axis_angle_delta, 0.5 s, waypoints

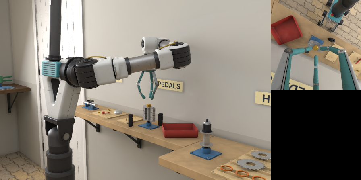R 492 -134 171, -1 -1 -100, 9 100 -1, 34, tips 0 -23 200, 20 12 199, -20 12 199. Camera -689 -1216 469, 70 70 -16, 71 -71 0

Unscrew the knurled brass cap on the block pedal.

position: 0.0 -0.1 -4.3; rotation: 0.25 -0.11 -0.96 2.0; gripper: 3.4; index: 0.0 0.0 0.0; middle: 0.0 0.0 0.0
